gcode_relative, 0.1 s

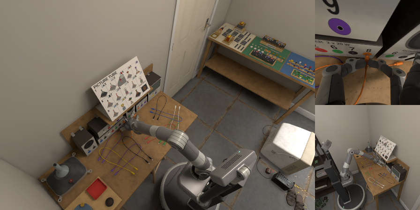R 782 74 45, 71 -11 -70, -1 -99 14, 3, tips 0 -16 159, 30 126 156, 0 10 162, -30 126 155. Camera 117 593 1460, 33 -49 -81, -77 -63 7

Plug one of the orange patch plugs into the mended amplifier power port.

G91 G1 X0.0 Y0.0 Z0.0 A0.0 B0.0 C0.0 S0.0
